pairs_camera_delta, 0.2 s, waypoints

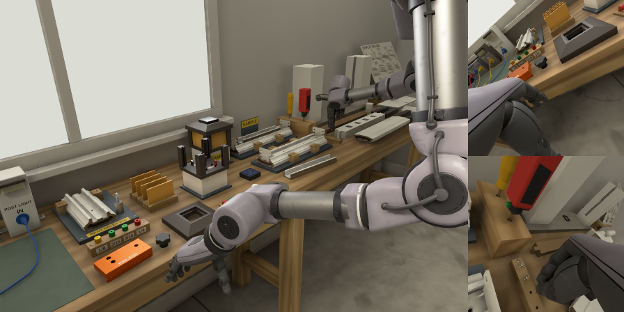R 435 -138 1486, 5 91 40, 21 -40 89, 0, tips 15 39 125, 21 52 126, 5 55 126, -11 41 61, -27 38 56. L -65 269 726, 4 93 38, 85 17 -50, 96, tips 15 12 123, 26 -105 124, 5 -106 125, -16 -106 122, -40 -102 103. Base. Camera 1264, -4 -93 -37

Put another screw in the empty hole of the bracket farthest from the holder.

R: position x=-14 y=-32 z=-20 rotation rx=-2.0 ry=-11.5 rz=-4.6 thumb thumb_x=+0 thumb_y=+7 thumb_z=-2 index index_x=+0 index_y=-4 index_z=-1 middle middle_x=+0 middle_y=-4 middle_z=-2 ring ring_x=+0 ring_y=+0 ring_z=+0 little little_x=+0 little_y=+0 little_z=+0 | L: position x=+0 y=-1 z=+0 | base forward=+0 left=+0 turn_left=+0.0
